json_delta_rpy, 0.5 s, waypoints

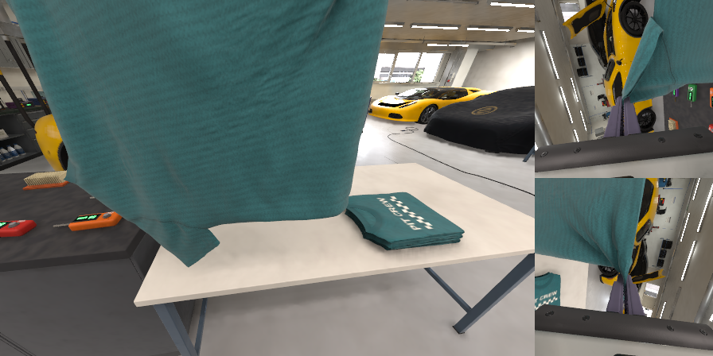R 453 -109 741, 91 24 -34, 33 10 94, 4. L 443 412 788, 91 23 -35, -34 -8 -94, 3. Base. Head 7 29. Camera 160 11 539, 87 11 -48, 12 -99 0

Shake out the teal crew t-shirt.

{"right": {"position": {"x": -23.4, "y": -20.1, "z": -35.0}, "rotation": {"roll": -1.3, "pitch": 6.0, "yaw": 1.5}, "grip": 0.01}, "left": {"position": {"x": -24.7, "y": -20.2, "z": -27.0}, "rotation": {"roll": -1.5, "pitch": 5.3, "yaw": -0.6}, "grip": 0.00}, "head": {"pan": 0.1, "tilt": 0.0}}
